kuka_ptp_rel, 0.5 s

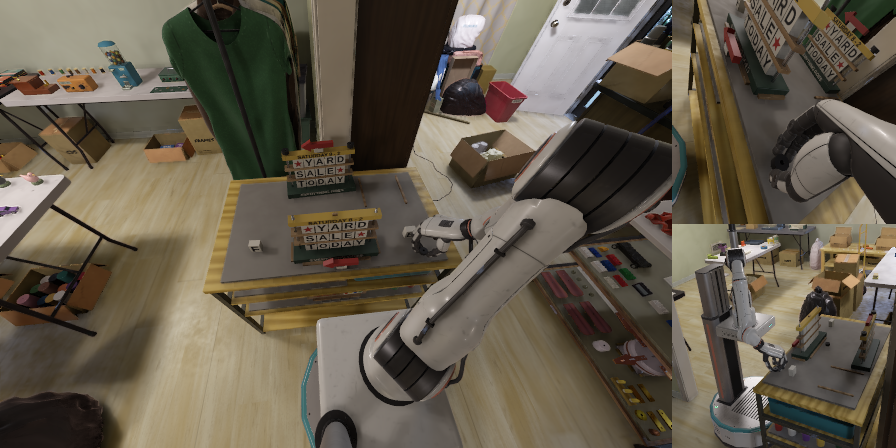R joints 52 25 123 36 58 -151, 415 -238 48, 0 -1 -100, 72 69 0, 21, tips 22 44 176, 34 87 178, 9 86 178, -14 58 82, -30 58 74. Torso joints 540. Base. Head -6 53. Camera 15 147 798, 60 -6 -80, -11 -99 0

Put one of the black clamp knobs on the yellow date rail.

PTP_REL {A1 -3.97, A2 -12.52, A3 -0.96, A4 -11.58, A5 12.23, A6 7.53}
GRIP(6.2)
SET_ring({ring_x -0.3, ring_y 2.6, ring_z -2.1})
SET_little({little_x -0.4, little_y 0.6, little_z -1.1})
